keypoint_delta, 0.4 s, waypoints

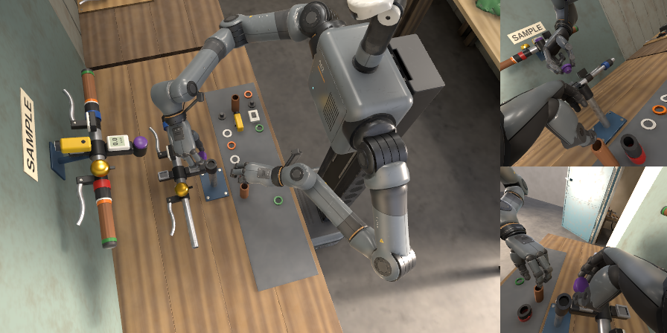R -121 1087 521, 37 93 -6, 3 -8 -100, 29, tips 17 22 123, 25 67 125, 6 68 125, -14 42 56. L 20 1191 503, -39 90 18, 91 40 -7, 49, tips 17 -14 123, 27 -79 124, 6 -80 124, -13 -40 66. Base. Camera 2210, 3 91 41, 100 -3 0

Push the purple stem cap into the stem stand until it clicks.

R559529501417515499430521530t501513497i499493498m500493498r500500500 L464558560590499459570546465t500500500i500500500r500500500 B500500500
